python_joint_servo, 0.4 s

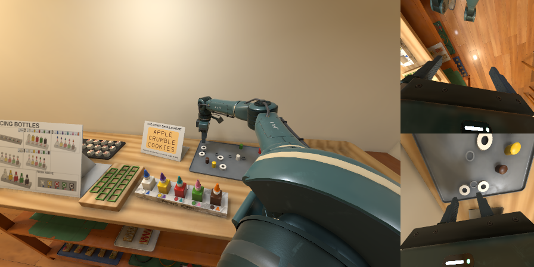R joints 90 63 -100 55 -84 82 140, 501 -557 92, 0 1 -100, -53 85 0, 42. L joints 114 48 -85 126 -63 98 -99, 317 156 280, 0 0 -100, 0 100 0, 110. Torso joints 387. Base. Head -48 31. Camera 90 -67 517, 57 -63 -52, -74 -67 0
right.servo_j([1.577, 1.098, -1.749, 0.960, -1.461, 1.428, 2.435])
right.gripper.move(0.042)
left.servo_j([1.995, 0.834, -1.485, 2.201, -1.101, 1.716, -1.725])
left.gripper.move(0.110)
torso.move(0.387)
base.move(0.000, 0.000, 0.000)
head.move(-0.837, 0.550)

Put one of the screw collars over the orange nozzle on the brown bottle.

right.servo_j([1.517, 1.047, -1.751, 0.868, -1.449, 1.378, 2.457])
